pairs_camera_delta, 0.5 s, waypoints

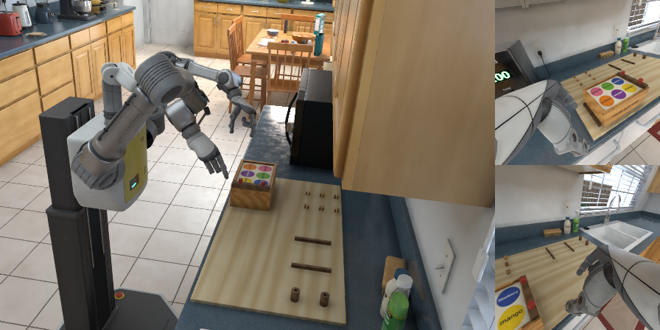R -88 17 1538, 37 73 58, 43 42 -80, 36, tips 13 15 135, 16 88 136, 7 47 80, -11 44 71. L -24 -135 1881, -18 98 5, -94 -19 27, 46, tips 12 -8 134, 16 -94 136, 7 -47 80, -11 -43 72. Base. Camera 907, 6 -89 -45

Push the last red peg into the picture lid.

R: position x=-26 y=-2 z=-48 rotation rx=-0.3 ry=+0.1 rz=+0.3 grip=+9 thumb thumb_x=-1 thumb_y=-6 thumb_z=-1 index index_x=+0 index_y=+5 index_z=+0 middle middle_x=+0 middle_y=+0 middle_z=+0 ring ring_x=+0 ring_y=+0 ring_z=-1 | L: position x=-1 y=-1 z=+0 rotation rx=+0.2 ry=+0.0 rz=+0.2 thumb thumb_x=+0 thumb_y=+0 thumb_z=+0 index index_x=+0 index_y=+0 index_z=+0 middle middle_x=-1 middle_y=+0 middle_z=+0 ring ring_x=+0 ring_y=+0 ring_z=+0 | base forward=+0 left=+0 turn_left=+0.0
